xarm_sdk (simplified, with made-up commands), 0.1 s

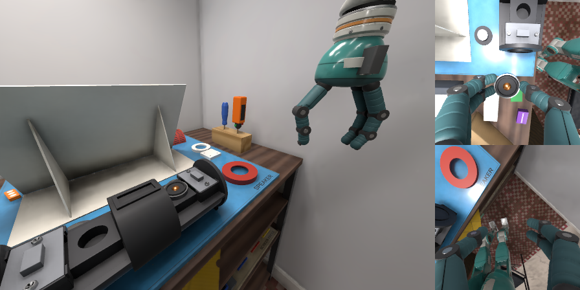R 415 -254 986, -1 0 -100, -23 -97 0, 66, tips 0 -42 145, 12 41 147, -12 41 147. L 297 265 964, 8 -12 -99, -83 -56 0, 37, tips 0 28 145, 12 -26 147, -12 -27 146. Base. Head -9 23. Camera 199 -15 1077, 91 -15 -39, -16 -99 0
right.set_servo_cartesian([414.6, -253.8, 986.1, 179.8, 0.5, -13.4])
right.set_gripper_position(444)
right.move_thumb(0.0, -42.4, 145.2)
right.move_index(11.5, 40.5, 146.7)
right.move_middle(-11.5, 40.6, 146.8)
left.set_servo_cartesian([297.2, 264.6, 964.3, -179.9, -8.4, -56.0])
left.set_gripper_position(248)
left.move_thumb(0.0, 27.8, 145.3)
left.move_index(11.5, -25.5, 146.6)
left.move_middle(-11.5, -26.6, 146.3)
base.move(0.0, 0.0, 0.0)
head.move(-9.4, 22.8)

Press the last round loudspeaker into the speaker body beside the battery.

right.set_servo_cartesian([415.5, -254.2, 985.8, 179.8, 0.5, -13.5])
right.set_gripper_position(445)
right.move_thumb(0.0, -42.5, 145.2)
right.move_index(11.5, 41.1, 146.6)
right.move_middle(-11.5, 40.9, 146.8)
left.set_servo_cartesian([309.6, 216.8, 970.3, -180.2, -8.8, -55.5])
left.set_gripper_position(147)
left.move_thumb(0.0, 21.1, 143.7)
left.move_index(11.5, -20.1, 145.5)
left.move_middle(-11.5, -20.1, 144.6)
base.move(0.1, 0.0, 0.0)
